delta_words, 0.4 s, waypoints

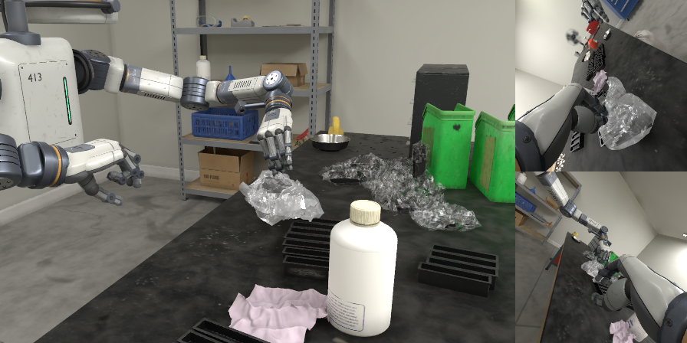R -227 251 726, 37 80 47, 49 -59 64, 24, tips 15 27 124, 23 66 126, 6 67 126, -10 40 66, -22 39 60. L 43 292 977, 23 93 -28, 35 19 92, 0, tips 14 -41 124, 22 -50 126, 5 -46 124, -12 -47 122, -28 -88 110. Camera 425, 0 29 96, 100 1 0

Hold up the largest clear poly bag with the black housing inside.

R right 0 open 1t500500500i500499499m500500500r500500500l501500500 L left 95 down 18 near 32 tipnear 11 cw 14 tipleft 3t507465481i497523489m500508495r500500500l500500500
